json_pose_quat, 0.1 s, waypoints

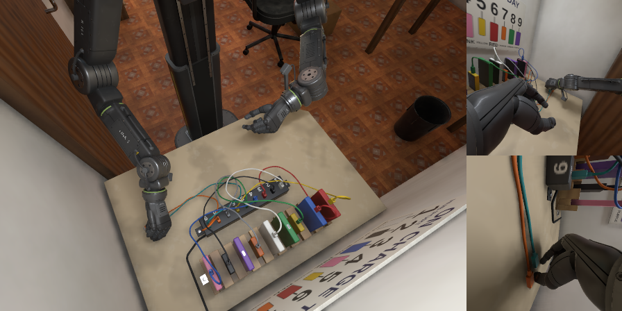R 458 -470 11, 12 -73 -68, 99 16 0, 9, tips 13 24 104, 13 54 105, 5 37 62, -8 34 55, -17 33 50. L 378 -86 167, -57 -63 -53, -69 71 -10, 12, tips 13 -23 104, 13 -56 106, 5 -37 62, -8 -34 55, -18 -33 50. Base. Camera 671 -340 759, -35 25 -90, 57 82 1
{"right": {"position": [0.458, -0.470, 0.011], "rotation": [0.307, 0.594, 0.696, -0.261], "gripper": 0.009, "thumb": [0.013, 0.024, 0.104], "index": [0.013, 0.054, 0.105], "middle": [0.005, 0.037, 0.062], "ring": [-0.008, 0.034, 0.055], "little": [-0.017, 0.033, 0.050]}, "left": {"position": [0.378, -0.086, 0.167], "rotation": [0.429, 0.305, -0.820, 0.223], "gripper": 0.012, "thumb": [0.013, -0.023, 0.104], "index": [0.013, -0.056, 0.106], "middle": [0.005, -0.037, 0.062], "ring": [-0.008, -0.034, 0.055], "little": [-0.018, -0.033, 0.050]}, "base": [0.000, 0.000, 0.000]}

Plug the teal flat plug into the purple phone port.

{"right": {"position": [0.451, -0.458, 0.011], "rotation": [0.308, 0.594, 0.696, -0.260], "thumb": [0.013, 0.025, 0.105], "index": [0.013, 0.055, 0.105], "middle": [0.005, 0.037, 0.061], "little": [-0.018, 0.033, 0.050]}, "left": {"rotation": [0.431, 0.308, -0.818, 0.223], "thumb": [0.013, -0.022, 0.104], "index": [0.013, -0.057, 0.105], "ring": [-0.008, -0.035, 0.054], "little": [-0.017, -0.033, 0.049]}}
